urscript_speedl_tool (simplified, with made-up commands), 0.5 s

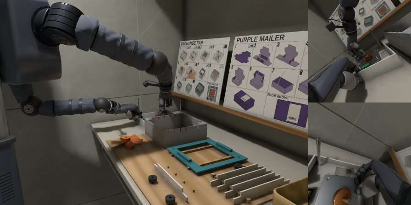R 38 345 1276, 0 100 -9, -1 9 100, 28, tips 15 25 125, 23 68 126, 7 68 126, -9 40 63, -22 39 58. L -94 365 1199, 41 86 29, -69 50 -52, 0, tips 13 -51 119, 16 -61 124, 7 -45 63, -10 -43 56, -22 -42 51. Base. Camera 1189, -1 22 98, 100 3 0

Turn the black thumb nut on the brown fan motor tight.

right: speedl(in_tool([-0.002, 0.000, 0.002, 0.00, -0.09, -1.00]), a=5)
right: rq_move(241)
right: set_thumb([0.000, 0.012, 0.000])
right: set_index([0.000, -0.014, 0.000])
right: set_middle([0.000, -0.010, -0.001])
right: set_ring([-0.001, 0.001, 0.005])
right: set_little([0.000, 0.000, 0.003])
left: speedl(in_tool([0.000, 0.000, 0.000, 0.00, 0.00, 0.00]), a=5)
left: rq_move(255)
left: set_thumb([0.000, 0.000, 0.000])
left: set_index([0.000, 0.000, 0.000])
left: set_middle([0.000, 0.000, 0.000])
left: set_ring([0.000, 0.000, 0.000])
left: set_little([0.000, 0.000, 0.000])
set_base([0.000, 0.000, 0.000])
